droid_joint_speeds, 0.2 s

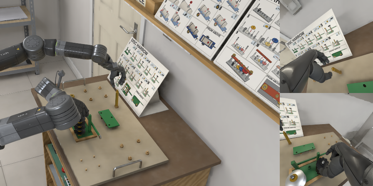R joints 123 25 -109 122 -114 88 -28, 481 -59 159, 30 30 -91, 71 -71 0, 34, tips 15 13 124, 15 80 126, 7 43 75, -10 40 66, -22 39 60. L joints 113 5 -114 40 90 -62 54, 740 93 172, 1 -5 -100, -97 -25 0, 31, tips 15 -24 125, 23 -70 126, 6 -70 126, -10 -40 66, -22 -39 59. Torso joints 213. Base. Camera 64 -1255 1157, 43 70 -56, 88 -46 9

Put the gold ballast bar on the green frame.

[0.17, 0.47, 0.03, 0.08, 0.07, -0.08, -0.42, 0.64, 0.000, 0.000, 0.000, 0.000, 0.000, 0.000, 0.000, 0.000, 0.000, 0.000, 0.000, 0.000, 0.000, 0.000, 0.000, -0.08, 0.09, 0.06, 0.09, -0.01, 0.16, -0.20, 0.67, 0.000, 0.000, 0.000, 0.000, 0.000, 0.000, 0.000, 0.000, 0.000, 0.000, 0.000, 0.000, 0.000, 0.000, 0.000, 0.000, 0.000, 0.000, 0.00]
